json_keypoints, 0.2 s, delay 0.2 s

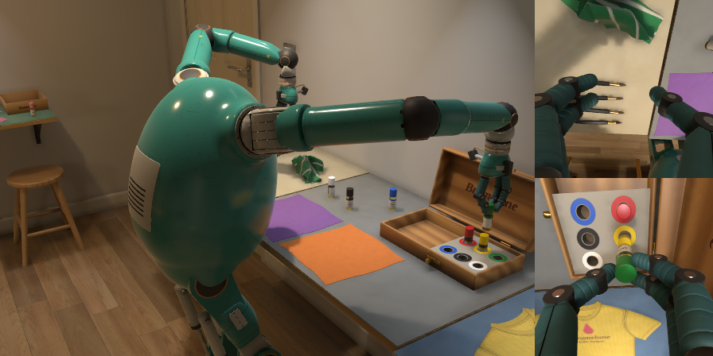R 538 -468 165, 1 0 -100, 100 0 1, 13, tips 0 -15 145, 12 16 147, -12 13 147. L 423 303 203, 0 1 -100, 0 -100 -1, 56, tips 0 37 145, 12 -36 146, -12 -36 146. Base. Camera -611 -1341 796, 46 80 -37, 86 -51 -2
{"right": {"points": [537.3, -469.0, 285.0, 522.1, -468.5, 164.9, 554.7, -468.4, 165.2], "thumb": [0.0, -15.4, 145.4], "index": [11.5, 15.7, 147.0], "middle": [-11.5, 12.9, 146.7]}, "left": {"points": [422.6, 302.3, 322.9, 422.8, 265.4, 202.6, 422.8, 340.9, 203.2], "thumb": [0.0, 36.7, 145.2], "index": [11.5, -35.9, 146.4], "middle": [-11.5, -35.9, 146.4]}, "base": [0.0, 0.0, 0.000]}

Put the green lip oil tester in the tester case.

{"right": {"points": [537.3, -512.5, 242.6, 527.9, -512.7, 122.6, 548.5, -512.6, 122.7], "thumb": [0.0, -5.8, 141.5], "index": [11.5, 5.8, 143.0], "middle": [-11.5, 6.0, 144.3]}, "left": {"points": [422.7, 302.4, 322.1, 422.8, 265.6, 201.8, 422.7, 340.9, 202.4], "thumb": [0.0, 36.0, 145.2], "index": [11.5, -36.2, 146.5], "middle": [-11.5, -36.2, 146.5]}, "base": [0.0, -0.1, 0.000]}
